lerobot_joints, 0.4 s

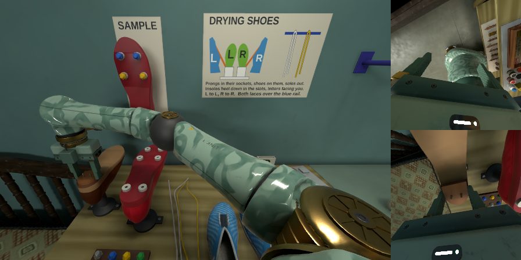R joints 111 17 -90 47 133 -118 125, 676 -182 935, 0 0 -100, -82 -58 1, 52. L joints 83 50 -105 141 86 -98 125, 313 177 724, 0 0 -100, 0 -100 0, 110. Torso joints 203. Base. Head -55 25. Camera 181 -75 1268, 52 -74 -42, -82 -57 0
{"right_j1.pos": 111.1, "right_j2.pos": 16.7, "right_j3.pos": -89.9, "right_j4.pos": 47.2, "right_j5.pos": 133.0, "right_j6.pos": -118.1, "right_j7.pos": 125.3, "right_grip.pos": 48, "left_j1.pos": 82.9, "left_j2.pos": 49.7, "left_j3.pos": -105.2, "left_j4.pos": 140.5, "left_j5.pos": 86.2, "left_j6.pos": -98.1, "left_j7.pos": 125.3, "left_grip.pos": 100, "t1.pos": 202.5, "forward.pos": 0.0, "left.pos": 0.0, "turn_left.pos": 0.0, "pan.pos": -55.0, "tilt.pos": 25.1}

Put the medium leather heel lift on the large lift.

{"right_j1.pos": 111.1, "right_j2.pos": 16.8, "right_j3.pos": -89.9, "right_j4.pos": 47.5, "right_j5.pos": 133.0, "right_j6.pos": -118.1, "right_j7.pos": 125.5, "right_grip.pos": 59, "left_j1.pos": 83.0, "left_j2.pos": 49.7, "left_j3.pos": -105.2, "left_j4.pos": 140.7, "left_j5.pos": 86.2, "left_j6.pos": -98.2, "left_j7.pos": 125.4, "left_grip.pos": 100, "t1.pos": 202.3, "forward.pos": 0.0, "left.pos": 0.1, "turn_left.pos": 0.0, "pan.pos": -54.9, "tilt.pos": 25.1}
